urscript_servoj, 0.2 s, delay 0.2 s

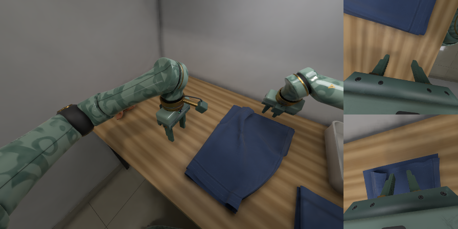R joints 101 54 -98 87 -136 85 -135, 629 -383 853, 33 -19 -93, -51 -86 -1, 32. L joints 78 16 -62 105 128 -138 13, 451 21 891, -7 -13 -99, -86 50 -1, 60. Torso joints 227. Base. Head 7 47. Camera 195 9 1259, 67 8 -74, 12 -99 0
servoj([1.7657, 0.9418, -1.7068, 1.5248, -2.3750, 1.4781, -2.3622]) # right
rq_move(181) # right
servoj([1.3658, 0.2828, -1.0852, 1.8328, 2.2392, -2.4073, 0.2223]) # left
rq_move(116) # left
set_torso([0.227])
set_base([0.000, 0.000, 0.0000])
set_head([0.1199, 0.8282])

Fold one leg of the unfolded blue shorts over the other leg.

servoj([1.8048, 0.8213, -1.7405, 1.4291, -2.3771, 1.5698, -2.4030]) # right
set_base([0.000, 0.000, 0.0002])
